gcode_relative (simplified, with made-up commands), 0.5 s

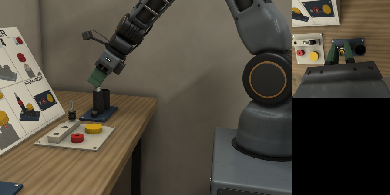R 547 -169 115, 56 9 -83, 16 -99 0, 19. Camera 186 741 318, 21 -94 -25, -97 -22 3

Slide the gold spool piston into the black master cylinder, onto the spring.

G91 G1 X1.4 Y-0.2 Z10.7 A0.0 B0.0 C0.0 S22.8
